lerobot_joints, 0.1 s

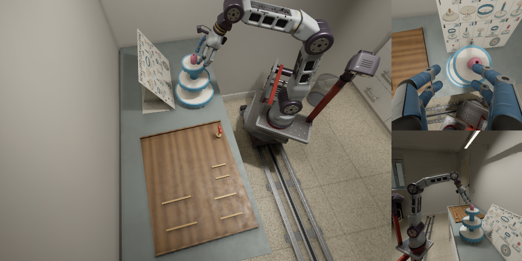R joints 71 2 78 2 73 83, 502 -496 333, 18 -42 -89, -90 -44 3, 59, tips 18 -38 147, 18 37 147, -18 37 147, -18 -38 147. Torso joints 207. Base. Camera 1236 -211 1001, -46 -20 -87, -39 92 -1
{"j1.pos": 70.5, "j2.pos": 1.6, "j3.pos": 78.1, "j4.pos": 1.5, "j5.pos": 73.4, "j6.pos": 82.7, "grip.pos": 47, "thumb_x.pos": 18.4, "thumb_y.pos": -37.9, "thumb_z.pos": 146.9, "index_x.pos": 18.4, "index_y.pos": 37.5, "index_z.pos": 146.7, "middle_x.pos": -18.4, "middle_y.pos": 37.5, "middle_z.pos": 146.7, "ring_x.pos": -18.4, "ring_y.pos": -37.7, "ring_z.pos": 146.7, "t1.pos": 206.8, "forward.pos": 0.0, "left.pos": 0.0, "turn_left.pos": 0.0}

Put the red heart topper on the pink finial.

{"j1.pos": 66.2, "j2.pos": -4.9, "j3.pos": 91.1, "j4.pos": 1.8, "j5.pos": 63.9, "j6.pos": 83.8, "grip.pos": 47, "thumb_x.pos": 18.4, "thumb_y.pos": -38.1, "thumb_z.pos": 146.9, "index_x.pos": 18.4, "index_y.pos": 37.8, "index_z.pos": 146.8, "middle_x.pos": -18.4, "middle_y.pos": 37.8, "middle_z.pos": 146.8, "ring_x.pos": -18.4, "ring_y.pos": -38.5, "ring_z.pos": 146.7, "t1.pos": 206.8, "forward.pos": 0.2, "left.pos": 0.1, "turn_left.pos": 0.0}
